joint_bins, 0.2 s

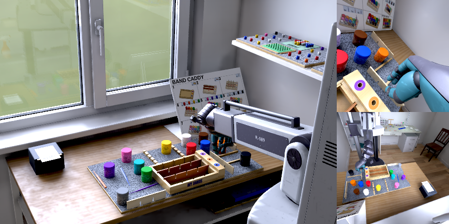R joints 19 76 108 -37 -66 82, 608 -297 90, 1 1 -100, 2 -100 -1, 12, tips 15 34 122, 24 61 123, 7 61 123, -8 31 79, -18 32 70. Torso joints 691. Base. Camera -386 1012 1000, 64 -65 -41, -70 -71 3

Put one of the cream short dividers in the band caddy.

129 126 143 126 111 153 34 128 128 128 128 128 128 128 128 128 128 128 128 128 128 128 128 128 128 128
